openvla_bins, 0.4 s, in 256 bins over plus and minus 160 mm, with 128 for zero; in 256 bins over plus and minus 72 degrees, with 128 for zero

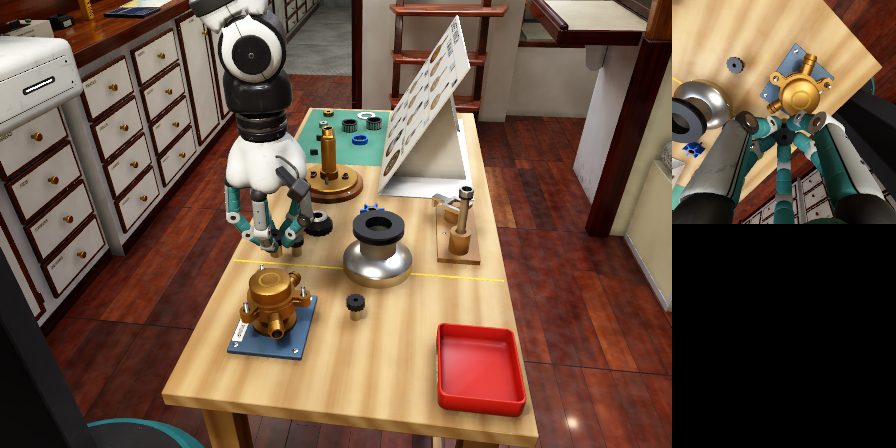R -84 14 689, 2 83 56, -90 -22 37, 21, tips 0 -19 147, 18 -6 147, 11 15 146, -11 15 146, -17 -6 146. Base. Camera 529, -2 -83 -56

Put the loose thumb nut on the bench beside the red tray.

189 148 126 130 196 174 10 128 128 128 128 128 128 128 128 128 128 128 128 128 128 128 128 128 128
